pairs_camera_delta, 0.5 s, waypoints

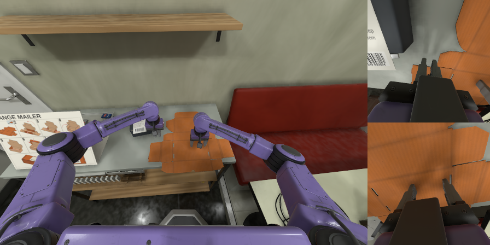R 87 130 741, 0 65 76, 100 -5 4, 69. L -161 74 753, 0 65 76, 100 -5 4, 14. Base. Camera 662, 0 -65 -76

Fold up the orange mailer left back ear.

R: position x=+0 y=+5 z=+7 rotation rx=+0.3 ry=-0.5 rz=-0.4 grip=+1 | L: position x=+7 y=+18 z=+27 rotation rx=-0.4 ry=+0.1 rz=-0.1 | base forward=+0 left=+0 turn_left=+0.0
